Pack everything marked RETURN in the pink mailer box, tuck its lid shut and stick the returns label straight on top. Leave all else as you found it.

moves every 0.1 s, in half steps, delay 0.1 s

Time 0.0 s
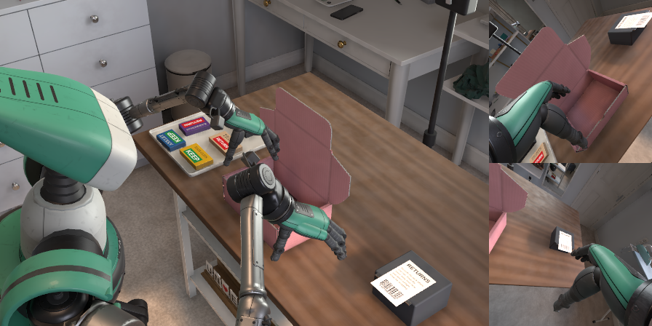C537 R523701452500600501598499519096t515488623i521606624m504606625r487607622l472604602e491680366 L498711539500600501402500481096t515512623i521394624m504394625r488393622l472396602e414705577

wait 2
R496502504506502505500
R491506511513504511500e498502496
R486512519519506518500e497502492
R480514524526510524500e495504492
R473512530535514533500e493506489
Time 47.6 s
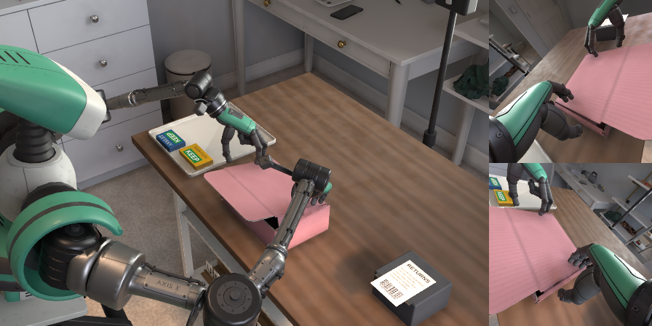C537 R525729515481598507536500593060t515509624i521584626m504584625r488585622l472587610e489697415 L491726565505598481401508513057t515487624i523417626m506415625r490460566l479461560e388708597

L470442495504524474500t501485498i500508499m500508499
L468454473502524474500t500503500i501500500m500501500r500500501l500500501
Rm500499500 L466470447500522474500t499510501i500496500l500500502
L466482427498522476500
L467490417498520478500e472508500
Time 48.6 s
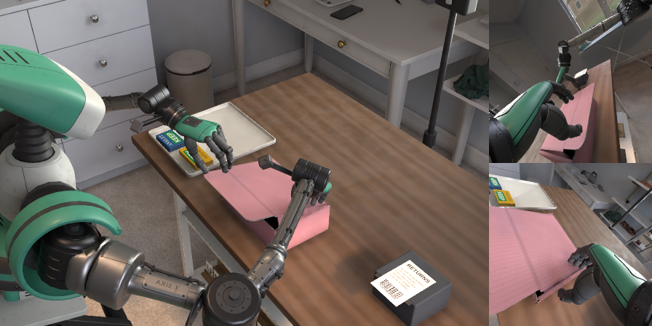C537 R525729515481598507536500593060t515509624i521584626m504585625r488585622l472587610e489697415 L475714530540588473427548548055t515488624i523418625m506418625r490460566l479461559e373713598

L507546446493512487500
R500500500 L518560459493508491500
R504496504500500502500t500503501i500498500m500497501r500497500l501498500 L519562468495506494500
R518470522503506506500t500505501i500499500m500499501 L512558481
R534448545505512508500t500510500i500496500m500499500r500498500e515478554 L506556495
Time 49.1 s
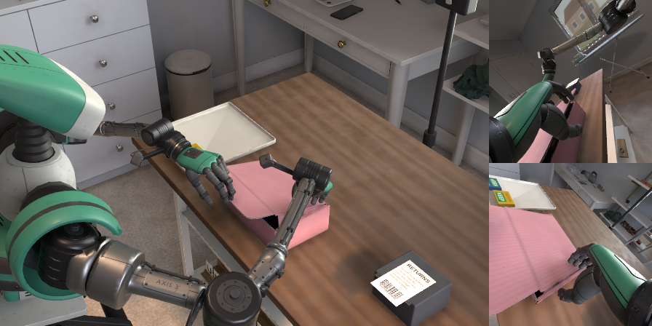C537 R527726517479597509538500593056t516511625i521583626m504583625r488583622l473585610e490697418 L479729519544583466435556551055t515488624i523418625m506418625r490460566l479461559e374723592

R540460570507516511500t500514498i500494499m500497499e516480572 L504556500
R537490585511518509500t499498500i500499500m500499500e511494579 L504554504
R534512591511520507500i500502500 L504534504500500500500
R532518593513522507500 Lm500501500
R530520593513522507500t500496500
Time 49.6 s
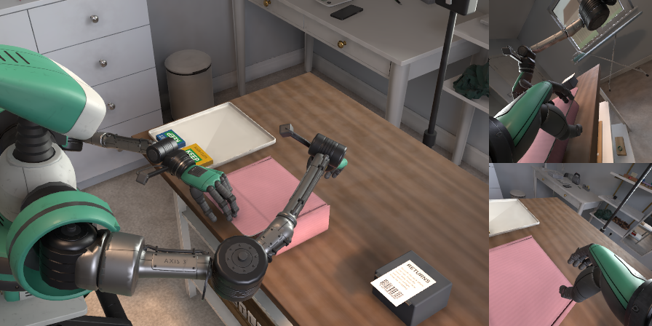C537 R536723540472594522553496585053t515513625i521581625m504582625r488582622l473584610e492695439 L480739520544583466435556551056t515488624i523418625m506417625r490460566l479461559e372725591

R528522589511520507500 Lm500502501
R520532574510516505500
R507544555508510501500
R497548532504506498500 L500500498m500502500
R491546513
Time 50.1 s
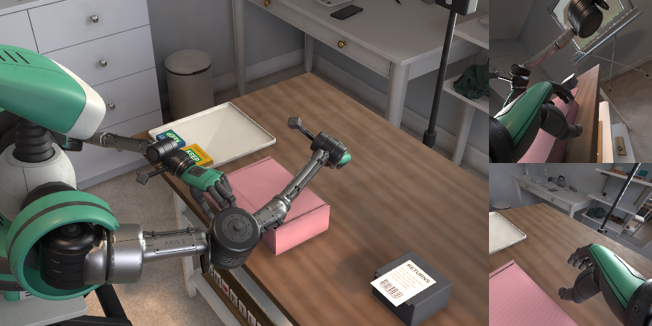C537 R540733557471590532562493578055t515512624i521582625m504582625r488582622l473585610e488697457 L480739520544583466435556551056t515489624i523418625m506418626r490460566l479461559e372725591

R488538501 Lm500502499
R486524495
R490510495
hold
hold
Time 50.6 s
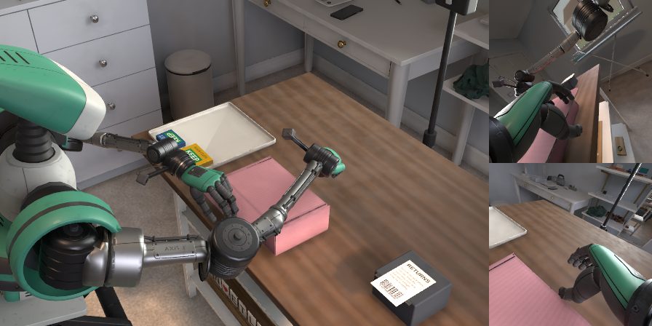C537 R538738557472591532563492577054t515513624i521582625m504582625r488582622l473585610e488701454 L480739520544583466435556551055t515489624i523418625m506419625r490460566l479461559e372725591

hold
Lm501500500
hold
L498500500
hold
Rt501498500 Lm499500500
L500498498
hold
L500504500
L500516502
Rt500497500 L502526502
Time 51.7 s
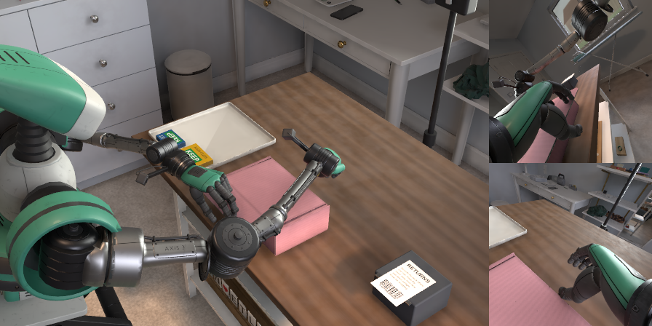C537 R538738557472591532563492577054t515513624i521582625m504582625r488582622l473585610e487701454 L479740519544583466435556551056t515489624i523418625m506418625r490460566l479461559e371725591

L506526505
L509526507
R500502500 L513526509
L517516512500500502500
L519496512m498502501
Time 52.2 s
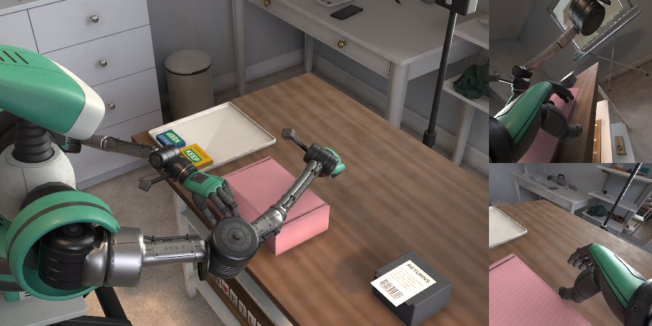C537 R538738557472591532563492577054t515513624i521582625m504582625r488582622l473585610e487701454 L481746521545582465435557551056t515489624i523418625m507417625r490460566l479461559e372726590

Rt501496500 L519482514
L517476512
L517474512m498502500
Rt501495499 L517470512
Rt502493499 L515468509i500501500m500501500
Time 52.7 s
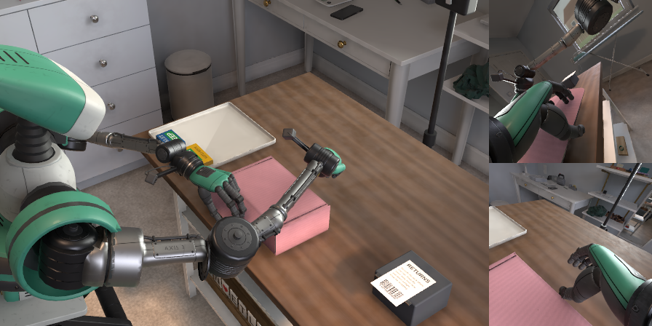C537 R538738557472591532563492577052t513515624i521582625m504582625r488582622l473585610e487701455 L485740523544583465435556551059t520492624i523418625m505419626r490460566l479461559e375724591

L515466509t494491500i500503500m501503499r500500499l500500499
Rt504489500 L515468509t494485499i500506500m501505499r500500497l500500497
Rt505488501 L517468510t494482499i500507500m501506499l501500497
Rt506486501 L521470512t493483499m500505499r500500497
Rt507485500 L523472514t492488500i500500499m500503500r500500497l501499498
